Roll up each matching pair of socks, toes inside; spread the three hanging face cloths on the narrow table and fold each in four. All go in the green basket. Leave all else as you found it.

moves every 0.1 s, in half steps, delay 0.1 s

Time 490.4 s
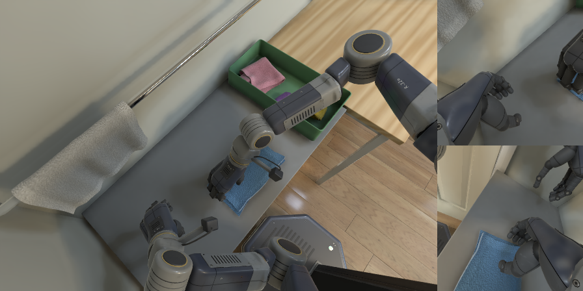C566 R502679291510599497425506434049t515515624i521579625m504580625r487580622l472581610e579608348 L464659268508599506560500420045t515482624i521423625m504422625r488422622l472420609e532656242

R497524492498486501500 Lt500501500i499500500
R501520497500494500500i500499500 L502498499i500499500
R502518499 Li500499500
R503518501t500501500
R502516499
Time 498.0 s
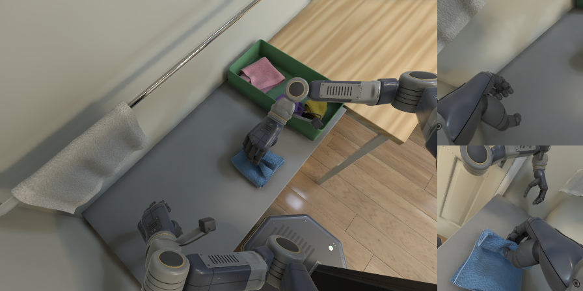C566 R527678317481593468435464433003t517542622i520560626m504559625r487553622l472555610e627630341 L464659268508599506560500420045t515483624i521423625m504423625r488423622l472420609e532656243

R509516506
R505512504
R503508501
R502506499
hold
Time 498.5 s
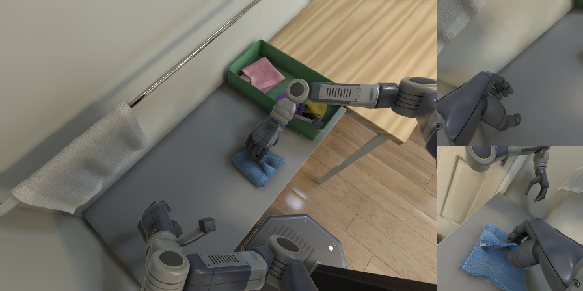C566 R529682319480593468435463433003t517542622i520560626m504559625r487553622l472555610e627632340 L464659268508599506560500420045t515483624i521423625m504423625r488423622l472420609e532656243

hold
hold
R504500502
R506502505
R506502505
R508502504e501496502
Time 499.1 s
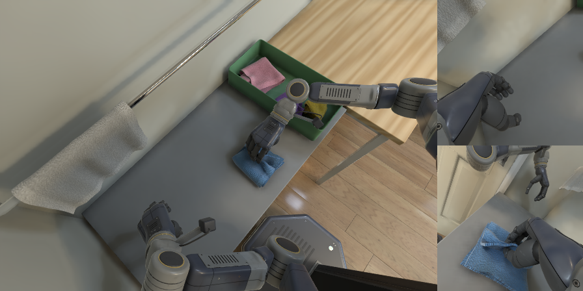C566 R529683320480593468435463433003t517542622i520561626m504559625r487554622l472555610e627632340 L464659268508599506560500420045t515483624i521423625m504423625r488423622l472420609e532656243

Re501494502
hold
hold
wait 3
R502500499t500509497i500489497
R503500501502500499500t499508497
